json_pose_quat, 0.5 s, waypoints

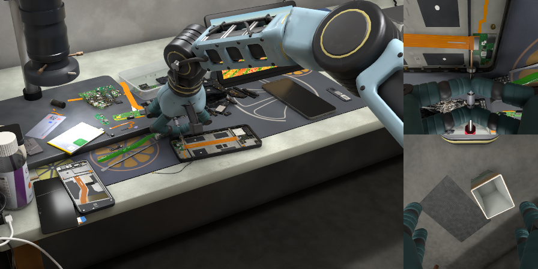R 411 3 61, 0 0 -100, 0 100 0, 112, tips 19 -66 131, 19 66 131, -19 66 131, -19 -66 131. L 503 702 14, 34 25 -91, -59 81 0, 0, tips 18 6 106, 19 -6 107, -19 -6 107, -19 6 107. Camera -311 407 555, 81 24 -54, 29 -96 1
{"right": {"position": [0.411, 0.003, 0.061], "rotation": [0.001, 0.001, -1.000, 0.001], "gripper": 0.112, "thumb": [0.019, -0.066, 0.131], "index": [0.019, 0.066, 0.131], "middle": [-0.019, 0.066, 0.131], "ring": [-0.019, -0.066, 0.131]}, "left": {"position": [0.503, 0.702, 0.014], "rotation": [0.206, -0.305, 0.927, 0.067], "gripper": 0.000, "thumb": [0.018, 0.006, 0.106], "index": [0.019, -0.006, 0.107], "middle": [-0.019, -0.006, 0.107], "ring": [-0.019, 0.006, 0.107]}}

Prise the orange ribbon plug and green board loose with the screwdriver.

{"right": {"position": [0.411, 0.004, 0.061]}, "left": {"position": [0.500, 0.701, 0.015], "rotation": [0.245, -0.301, 0.918, 0.079], "thumb": [0.019, -0.002, 0.099], "index": [0.019, 0.005, 0.099], "middle": [-0.019, 0.006, 0.099], "ring": [-0.019, -0.008, 0.090]}}
